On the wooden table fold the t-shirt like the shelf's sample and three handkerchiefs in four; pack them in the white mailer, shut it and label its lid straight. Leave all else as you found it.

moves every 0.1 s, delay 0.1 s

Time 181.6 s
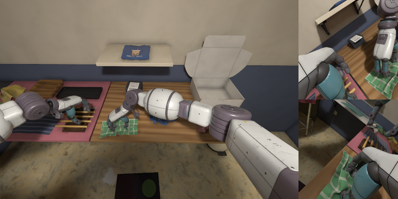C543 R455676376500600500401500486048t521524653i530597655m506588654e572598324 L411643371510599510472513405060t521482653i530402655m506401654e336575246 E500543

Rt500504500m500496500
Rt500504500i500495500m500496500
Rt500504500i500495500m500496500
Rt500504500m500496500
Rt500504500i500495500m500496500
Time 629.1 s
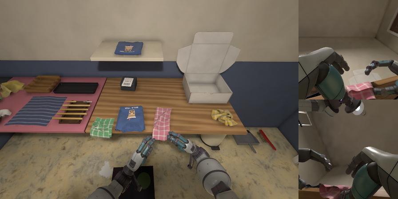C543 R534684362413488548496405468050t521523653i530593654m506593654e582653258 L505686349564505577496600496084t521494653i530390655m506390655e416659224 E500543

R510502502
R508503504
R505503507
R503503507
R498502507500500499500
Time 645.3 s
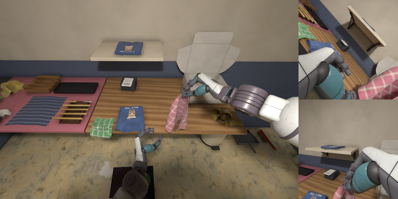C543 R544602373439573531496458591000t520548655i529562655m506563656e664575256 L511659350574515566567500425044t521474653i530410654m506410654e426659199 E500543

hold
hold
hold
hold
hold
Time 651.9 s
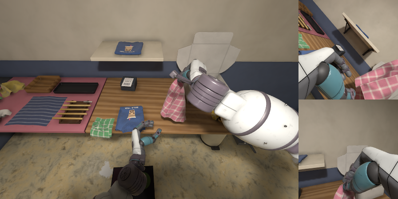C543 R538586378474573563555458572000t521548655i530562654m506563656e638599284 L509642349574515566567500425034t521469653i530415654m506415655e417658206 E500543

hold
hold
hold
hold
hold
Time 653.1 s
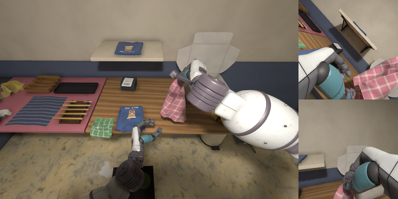C543 R538586378474573563555458572000t521548655i530562654m506563656e638600284 L510641352579519558559501419034t521469653i530415654m506415655e404655220 E500543

L505493513498514505500
L505492514497514506500e450466561
L505493513497514506500e450458565
R500500501 L504494511498512504500e453453564
L503496509498510503500e459450559
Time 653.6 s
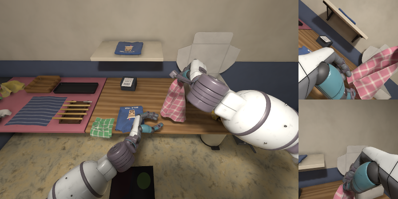C543 R538586378474573563555458572000t521548655i530562654m506563656e638600284 L513638358589528537538502407034t521469653i530415654m506414655e381638249 E500543

L502496508498509503500e465448557
L502496507498508504500e471446554
L503498506498508504500e477446551
L502496507498508503500e482446547
L502497508498508503500e486447544
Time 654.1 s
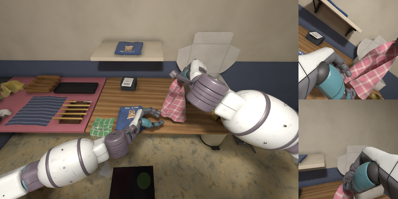C543 R538586378474573563555458572000t521548655i530562654m506563656e638599284 L515636361591534523524502403034t521469653i530415654m506414655e368612275 E500543

L502497508498508503500e491449540
L503496507499508503500e495451536
L501496505499506503500e497459528
L500499503e499476516
Le500491506
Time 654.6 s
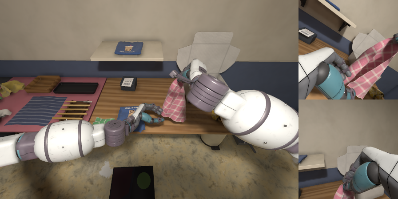C543 R538586378474573563555458572000t521548655i530562654m506563656e638599284 L515635364592538512513500401034t521469653i530415654m506414655e365592290 E500543

hold
hold
hold
L503501500
L506503500e504498507
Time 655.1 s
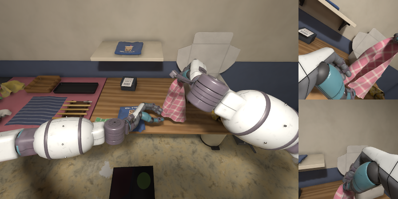C543 R538586378474573563555458572000t521548655i530562654m506563656e638599284 L516635364592539512513500401034t521469653i530415654m506414655e366592291 E500543

L510505499e508495512
L512506500e510493515
L514506501e512494516
L514507501
L514506501
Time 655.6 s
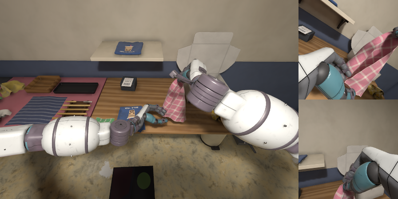C543 R538586378474574563555458572000t521548655i530562654m506563656e638599284 L522638364592538512513500401034t521469653i530415654m506414655e371590298 E500543

L513505501
L511504501
L508503501
L504502501
hold
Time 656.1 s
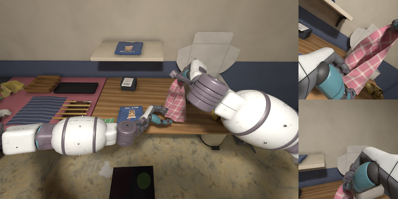C543 R538586378474573563555458572000t521548655i530562654m506563656e638599284 L527640365591539512513500401034t521469653i530415654m506414655e375592300 E500543

hold
hold
hold
hold
L499501501m500502499
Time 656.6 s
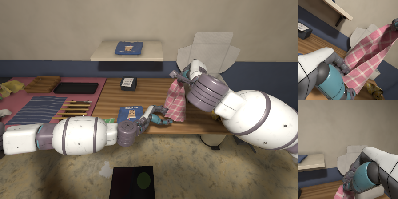C543 R538586378474573563555458572000t521548655i530562654m506563656e638599284 L527640365591539512513500401034t521469653i530415654m506414655e375592300 E500543

L499501502t500496500i500503500m500505499
Lt500495500i500504500m500506500
L500500502i500504500
Lt500496500i500504500m500504500
L500500502t500497500i500504500m500505500
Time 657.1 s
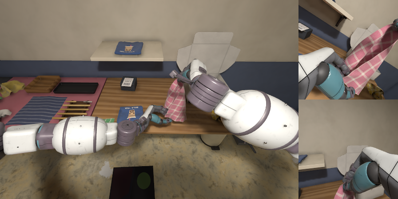C543 R538586378474573563555458572000t521548655i530562654m506563656e638599284 L527641366591539512513500401025t522465653i530419654m506420655e375592300 E500543

Lt500497500i500504500m500505500
L500500501t500496500i500504500m500505500
L500500501i500504500m500505500
L500500502t500496500i500504500m500505500
Lt500496500i500505500m500505500
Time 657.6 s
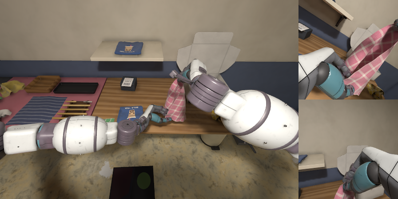C543 R538586378474573563555458572000t521548655i530562654m506563656e638599284 L527641366591539512513500401012t522459653i530425654m506428655e376592301 E500543

Lt500496500i500505500m500505500
Lt500496500i500505500m500505500
Lt499496500i500505500m500505500
Lt499496500i500505500m500506500
Lt500496500i500505500m500505500
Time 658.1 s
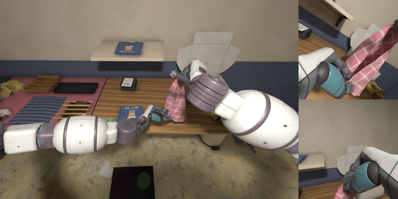C543 R538586378474573563555458572000t521548655i530562654m506563656e638599284 L527641367591539512513500401000t521453653i530433655m506436655e376592301 E500543

Lt500496500i500505500
Lt500495500i500506499
Lt500494500
Lt500496499i500504499
Lt501492497i499507497m500503498
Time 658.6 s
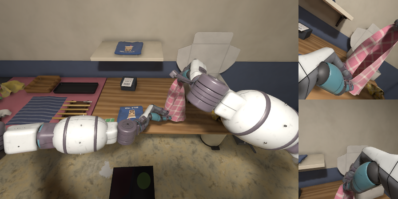C543 R538586378474573563555458572000t521548655i530562654m506563656e638599284 L527641367591539512513500401000t521452655i530435656m506438655e376592301 E500543

Lt501486495i499511496m500505497
Lt502482494i499513495m501506497
hold
hold
hold
hold
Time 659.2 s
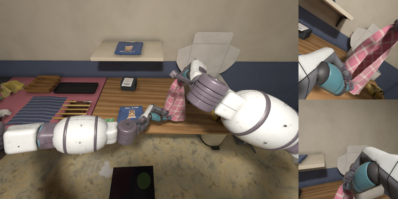C543 R538586378474573563555458572000t521548655i530562654m506563656e638599284 L527641367591539512513500401000t521452654i530436655m506440655e376592301 E500543

hold
hold
hold
hold
hold
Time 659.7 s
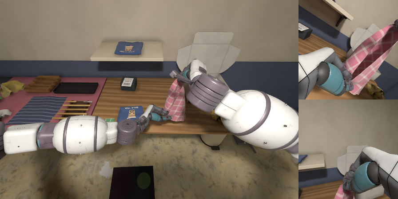C543 R538586378474573563555458572000t521548655i530562654m506563656e638599284 L527641367591539512513500401000t521452654i530436655m506440655e376592301 E500543

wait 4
R500500501499501500500 L500499499500498499500
R500500503 L500497498500495498500
R499500505499502501500 L501496497501492498500
R498499506498503501500 L502495496501490497500
R499499507497503501500 L502496496501489497500
R499499508497503501500 L502496496501489496500
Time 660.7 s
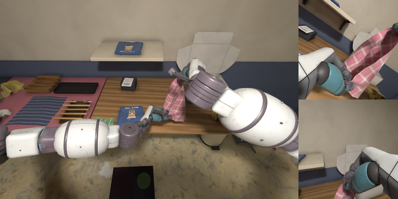C543 R538586380475575562558461571000t521548655i530562654m506563656e634600288 L527639366591535523525500403000t521452654i530436655m506440655e378598299 E500543

R499500508498503501500 L502496496502489496500
R499500507498503501500 L503496496502489496500
R499500507498504500500 L503495496501489497500
R499499507498504500500e492497510 L503495496501489497500
R498500508497503501500e493497510 L504494496502489496500
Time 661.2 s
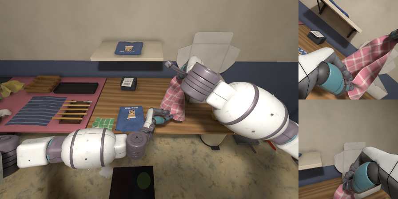C543 R537586384478577560563465569000t521548655i530562654m506563656e630601292 L528636364586529541543500410000t521452654i530436655m506440654e384608296 E500543

R500500510497503501500 L504493495501488496500
R500503512497503501500 L505493494500488498500
R500501515497504501500 L506489494500488500500
R500502517497504501500 L507488493499489501500e525511507
R500503518497504501500 L507488493499489501500
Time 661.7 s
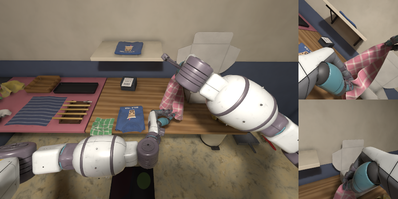C543 R537586389479580557567469568000t521548655i530562654m506563656e626601296 L529632363578526557559500419000t521452654i530436655m507440654e392616296 E500543

R501504518497505502500 L507486493499488502500
R501504518496505502500 L508486493499488502500
R501505519496504501500e489497511 L509484494499488502500
R501506520497504501500e489496511 L508483495498489502500e534516502
R501508520496505501500 L508481496496491503500e533519496
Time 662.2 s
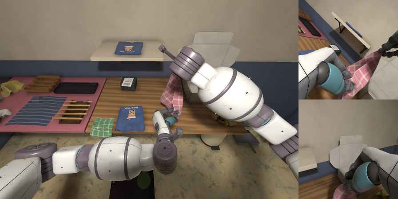C543 R538589400482583553573476564000t521548655i530562654m506563656e618600303 L533624359563529572575500434000t521452654i530436655m507440654e410623299 E500543

R501511519495506502500 L508480497493493505500e533520494
R502511519496507502500 L508478498492494506500e535517496
R502514519495507502500 L507480499492495506500e537516496
R502516519495507502500 L507480500492495506500m500504498e537514496
R501517517495507502500 L507481500492496506500e538512496
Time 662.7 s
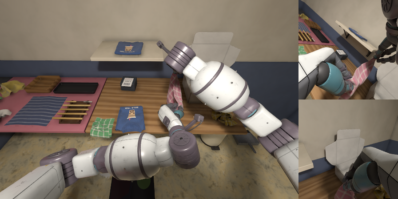C543 R539595410484587547581484557000t521548655i530562654m506563656e610601308 L536614358551544574582500443000t521452654i530436655m507440654e428632297 E500543

R501520514494508502500 L506483500491497506500e538510495
R500521511493508502500 L505487501491497506500e536509495
R499517509495507502500 L504488502493498505500e530505497
R499513506496505501500 L503493501495498503500e521504497
R500508503 L501496500e511502498
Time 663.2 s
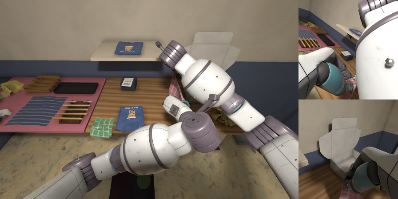C543 R539605416486591540588493547000t521548655i530562654m506563656e602603311 L538607358542560568585500447000t521452654i530436655m506441654e444636294 E500543

Le503501500
hold
hold
hold
hold
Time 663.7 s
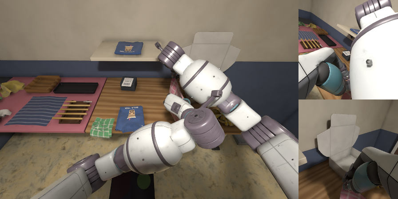C543 R539606416487591539588493546000t521548655i530562654m506563656e602603312 L539606358541561568586500448000t521451654i530436655m506441654e445636294 E500543

hold
B500499500
B500494500
B500486500
B500477500
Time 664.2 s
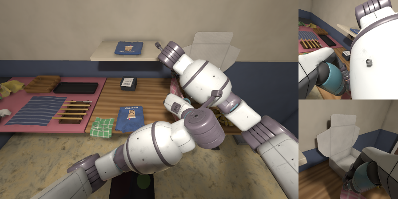C543 R539606416487591539588493546000t521548655i530562654m506563656e604603312 L539606358542561568586499448000t521451654i530436655m506441654e447636294 E500543

B500472500
B500471500
B500474500
B500481500
B500490500
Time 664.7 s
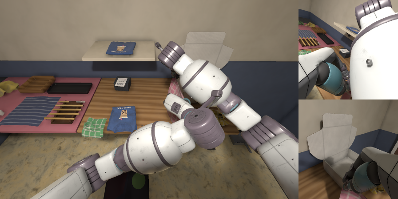C543 R539606416486591539589494546000t521548655i530562654m506563656e602603312 L538606358541561568586500448000t521451654i530436655m506441654e445636294 E500543

hold
hold
hold
hold
hold
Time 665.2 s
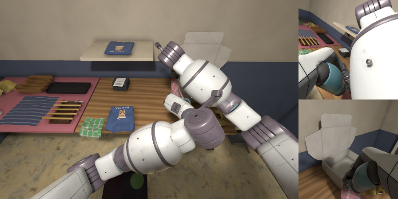C543 R539606416487591539588493546000t521548655i530562654m506563656e602603312 L539606358541561568586500448000t521451654i530436655m506441654e446636294 E500543

hold
hold
hold
L500500500500500500500
R500500500 L500500500
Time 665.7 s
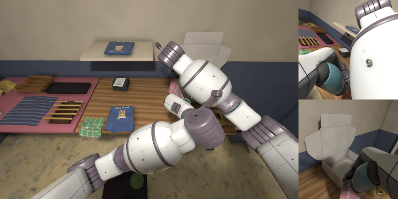C543 R539606416487591539588493546000t521548655i530562654m506563656e602603312 L539606358541561568586500448000t521451654i530436655m506441654e445636294 E500543

hold
hold
hold
hold
hold
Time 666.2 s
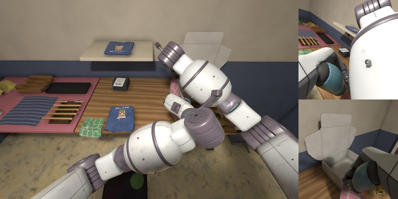C543 R539606416487591539588493546000t521548655i530562654m506563656e602603312 L539606358541561568586500448000t521451654i530436655m506441654e445636294 E500543

hold
hold
hold
hold
hold
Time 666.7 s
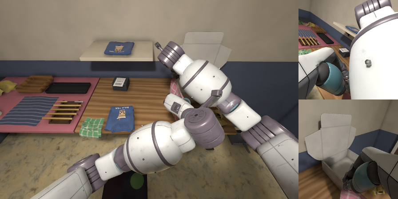C543 R539606416487591539588493546000t521548655i530562654m506563656e602603312 L539606358541561568586500448000t521451654i530436655m506441654e445636294 E500543

hold
hold
hold
hold
hold
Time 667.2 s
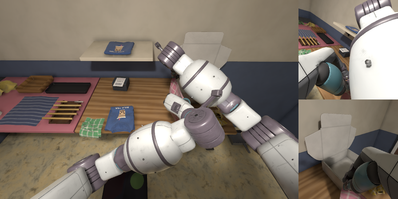C543 R539606416487591539588493546000t521548655i530562654m506563656e602603312 L539606358541561568586500448000t521451654i530436655m506441654e445636294 E500543

hold
hold
hold
hold
hold
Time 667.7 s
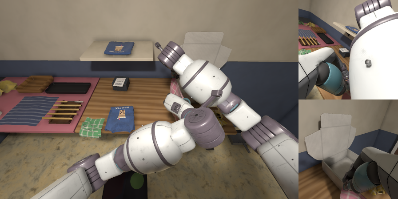C543 R539606416487591539588493546000t521548655i530562654m506563656e602603312 L539606358541561568586500448000t521451654i530436655m506441654e445636294 E500543

hold
hold
hold
hold
hold
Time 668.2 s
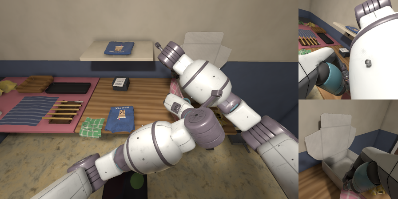C543 R539606416487591539588493546000t521548655i530562654m506563656e602603312 L539606358541561568586500448000t521451654i530436655m506441654e445636294 E500543

hold
hold
hold
hold
hold
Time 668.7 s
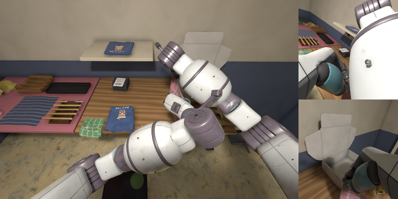C543 R539606416487591539588493546000t521548655i530562654m506563656e602603312 L539606358541561568586500448000t521451654i530436655m506441654e445636294 E500543

hold
R499505500 L499505500e498505493
R496511499 L497511500e497511485
R493518498 L493518499e495518476
R489520499 L489521499501500500500e493522470
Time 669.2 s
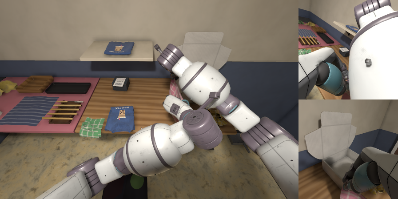C543 R537610416487591539588493546000t521548655i530562654m506563656e601605311 L537610359541561567586499448000t521451654i530436655m506441654e445640289 E500543

R484517499 L484519500e491522468
R479512500500500501500 L479514500e489519468
R475509500 L475510499e487516469
R473509500499500500500 L473509499e481511476
R473508500 L473508499
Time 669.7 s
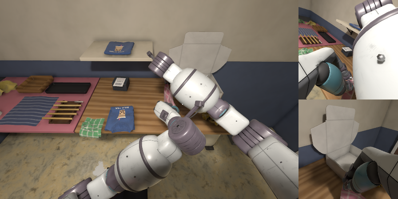C543 R527617415486591538588494546000t521548655i530562654m506563656e593608312 L526617359541561568585500448000t521451654i530436655m506441654e439649274 E500543

R473508500499500500500 L473508500
R474509500 L474509500e480507480
R474509500499500500500 L474509500e487511472
R475511500499499500500 L475511499500500501500e492513467
R476512500498499500500 L475513499e494512466
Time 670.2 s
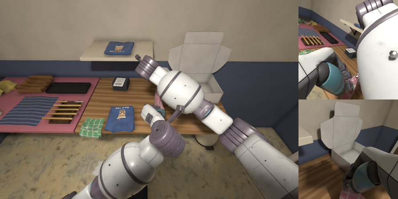C543 R513622415486592536588495547000t521548655i530562655m506563656e582610315 L513622359541561568585500448000t521451654i530436655m506441654e429653262 E500543

R477515500497500500500 L476515499499500501500e496511465
R477515500 L477515500e496509467
R477515500498500500500 L477515500499499501500e490505475
R477516500498499500500 L478516499499499501500
R478515501498499500500 L478515500499500501500
